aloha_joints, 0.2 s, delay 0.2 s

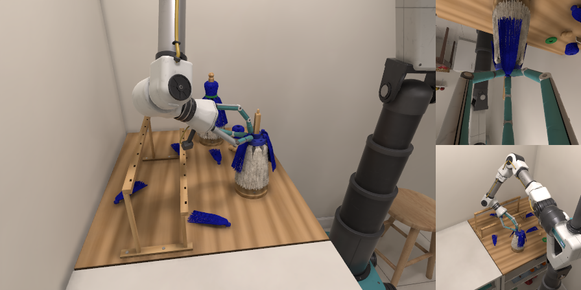R joints -5 104 -53 102 146 -78 144, 63 -448 205, -46 73 -51, -88 -29 38, 8, tips 0 -13 199, 9 4 198, -8 4 198. Torso joints 530. Base. Camera 686 -509 518, -87 -3 -49, -4 100 1
[-0.085, 1.809, -0.917, 1.774, 2.548, -1.363, 2.506, 0.05, 0.000, -0.013, 0.199, 0.009, 0.004, 0.198, -0.008, 0.004, 0.198, 0.530, 0.000, 0.000, 0.000]

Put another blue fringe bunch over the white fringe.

[-0.084, 1.807, -0.916, 1.768, 2.548, -1.368, 2.506, 0.06, 0.000, -0.014, 0.199, 0.010, 0.005, 0.199, -0.009, 0.004, 0.198, 0.530, 0.000, 0.000, 0.000]
